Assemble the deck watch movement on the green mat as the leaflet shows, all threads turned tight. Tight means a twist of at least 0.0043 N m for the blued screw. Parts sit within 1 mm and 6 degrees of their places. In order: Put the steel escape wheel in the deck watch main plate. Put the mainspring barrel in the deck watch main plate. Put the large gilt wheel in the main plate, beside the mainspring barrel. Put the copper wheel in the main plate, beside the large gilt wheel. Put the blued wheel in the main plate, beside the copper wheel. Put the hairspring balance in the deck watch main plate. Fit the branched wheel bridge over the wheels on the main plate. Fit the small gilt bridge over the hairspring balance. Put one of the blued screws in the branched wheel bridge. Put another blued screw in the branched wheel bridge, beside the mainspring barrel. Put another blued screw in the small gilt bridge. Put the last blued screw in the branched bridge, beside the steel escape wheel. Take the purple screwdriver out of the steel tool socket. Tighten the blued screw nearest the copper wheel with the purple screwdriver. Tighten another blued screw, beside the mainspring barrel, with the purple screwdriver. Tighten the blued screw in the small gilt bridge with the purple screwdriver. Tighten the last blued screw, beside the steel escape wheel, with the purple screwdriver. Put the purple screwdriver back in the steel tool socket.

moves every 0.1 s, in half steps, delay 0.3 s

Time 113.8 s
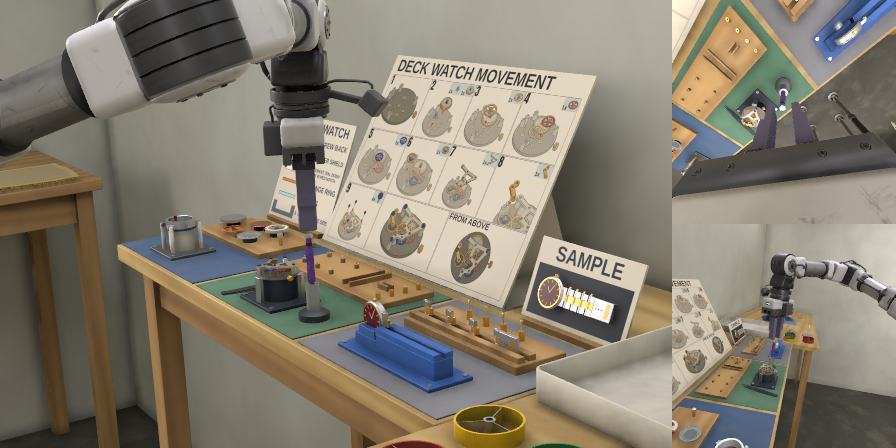C515 R487583569500600501502501400022e469519480

R498518501
R502536499
R502550499e510530499
R503552500
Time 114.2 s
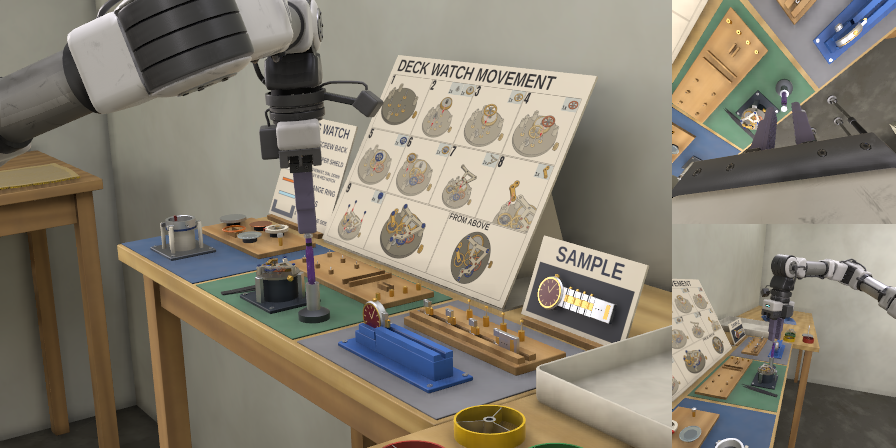C515 R487585570503600500502499400022e469519481

R503546500
R502532499
R500522500
R500514500
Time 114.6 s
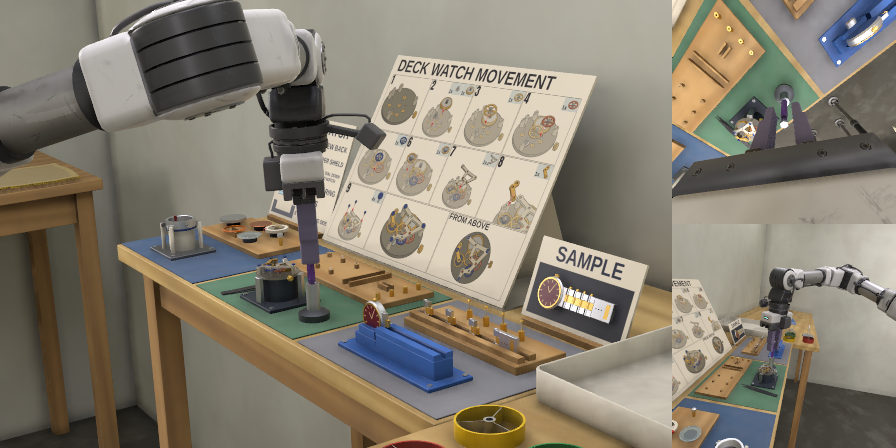C515 R488595570503600500502499400022e471524481

R500508500
R500504500
hold
R500500500500500500478
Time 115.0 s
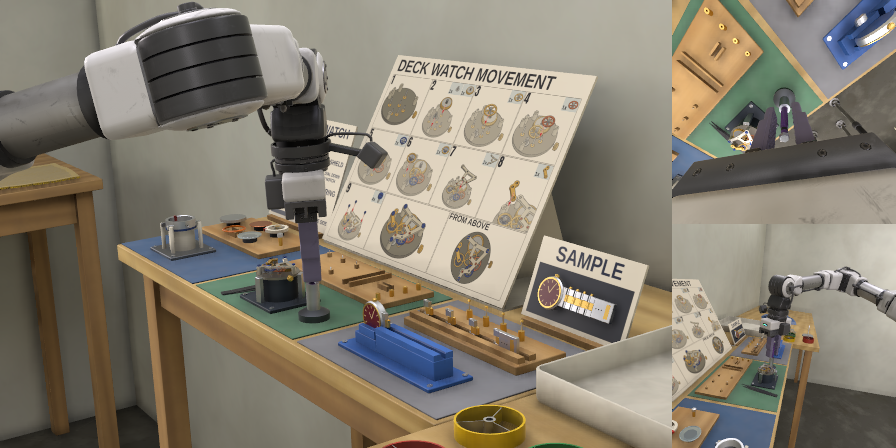C515 R488599570503600500502500400022e472526481

hold
hold
hold
hold
hold
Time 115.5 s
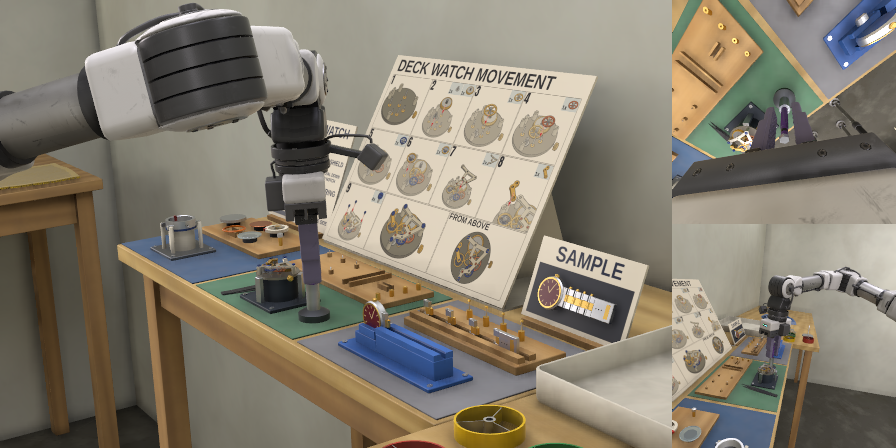C515 R488599570503600500502500400020e472526481

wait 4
R500482500
R498464501
R497454500
R497456503500494500500
